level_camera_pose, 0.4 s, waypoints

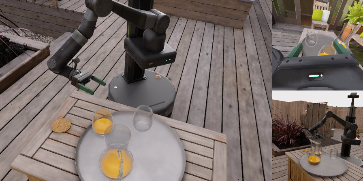R -133 707 826, 89 17 -41, -37 -26 -89, 110. Camera 1362, 5 65 76, 100 -8 0
R467677456589517459463474411110

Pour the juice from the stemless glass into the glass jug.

R459691450579505439440490421110
